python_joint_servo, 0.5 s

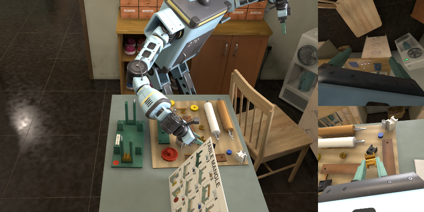R joints 83 73 -70 64 -46 68 -87, 528 -517 83, 35 63 -70, 87 -49 0, 27. L joints 132 73 -81 121 -92 104 -109, 443 385 311, 31 15 -94, -42 91 1, 110. Torso joints 423. Base. Camera 1036 -1384 1128, -50 57 -65, 73 68 4
right.servo_j([1.456, 1.283, -1.226, 1.120, -0.802, 1.178, -1.511])
right.gripper.move(0.027)
left.servo_j([2.304, 1.273, -1.410, 2.116, -1.611, 1.807, -1.902])
left.gripper.move(0.110)
torso.move(0.423)
base.move(0.000, 0.000, 0.000)

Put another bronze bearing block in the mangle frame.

right.servo_j([1.558, 1.337, -1.180, 1.269, -0.878, 1.269, -1.370])
right.gripper.move(0.000)
